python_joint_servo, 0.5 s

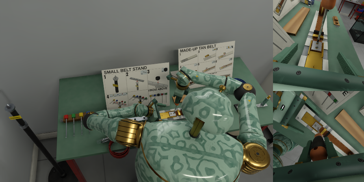R joints 99 5 -97 87 -117 102 -27, 438 38 181, 0 -1 -100, 97 -23 0, 33. L joints 33 52 -66 110 -95 19 -52, 412 84 43, 35 -84 -42, -92 -38 0, 110. Torso joints 377. Base. Camera -340 147 1188, 61 11 -79, 21 -98 3
right.servo_j([1.735, 0.085, -1.685, 1.512, -2.049, 1.780, -0.471])
right.gripper.move(0.033)
left.servo_j([0.579, 0.908, -1.144, 1.922, -1.652, 0.335, -0.909])
left.gripper.move(0.110)
torso.move(0.377)
base.move(0.000, 0.000, 0.000)

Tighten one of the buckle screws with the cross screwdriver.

right.servo_j([1.641, 0.096, -1.569, 1.514, -2.213, 1.922, 0.595])
right.gripper.move(0.000)
left.servo_j([0.582, 0.910, -1.145, 1.926, -1.661, 0.335, -0.898])
torso.move(0.376)
